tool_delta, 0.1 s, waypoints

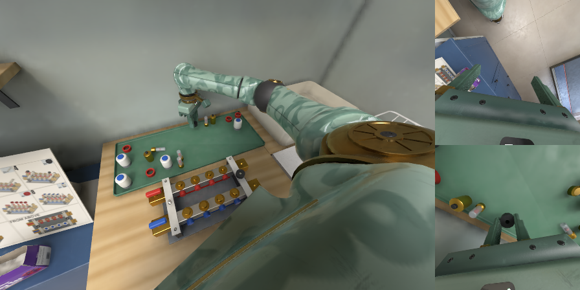R -106 444 504, 2 100 0, -37 1 -93, 27. L -446 288 -273, -1 100 0, -31 0 -95, 110. Base. Head -42 50. Camera 1410, 0 77 64, 100 0 0

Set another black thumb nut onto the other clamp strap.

R513559490500500418496 L500500500501500501500 B500500500 E504498
